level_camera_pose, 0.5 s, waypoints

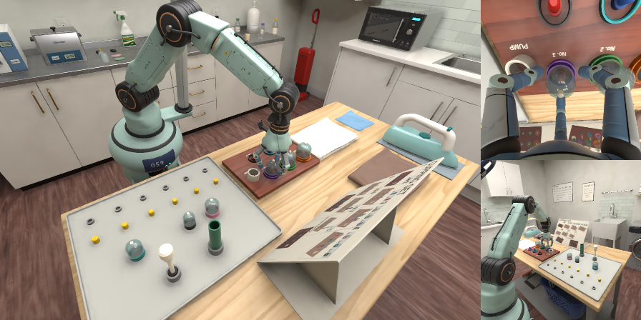R 133 527 595, 0 100 1, 100 0 4, 63, tips 0 -39 146, 34 20 146, -34 20 146. Base. Camera 588, 2 65 76, 100 -4 0
R533632399500600501600500504063t500500500i500500500m500500500 B500500500

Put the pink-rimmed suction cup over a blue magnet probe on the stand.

R523618390499600501600501506042t500511498i486492497m513493497
